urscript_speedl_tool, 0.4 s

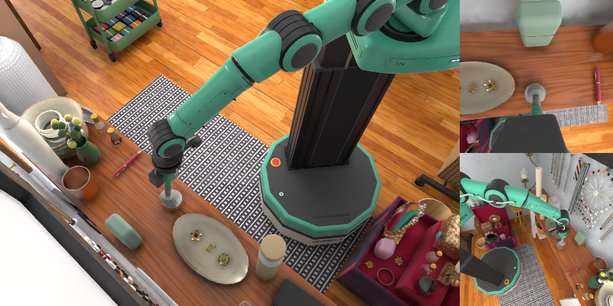R -194 874 358, -16 98 -9, -76 -7 65, 40. Camera 918, -2 87 49, 100 3 0

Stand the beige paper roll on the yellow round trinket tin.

speedl(in_tool([0.005, 0.003, -0.031, 0.00, 0.00, 0.00]), a=5)
rq_move(0)
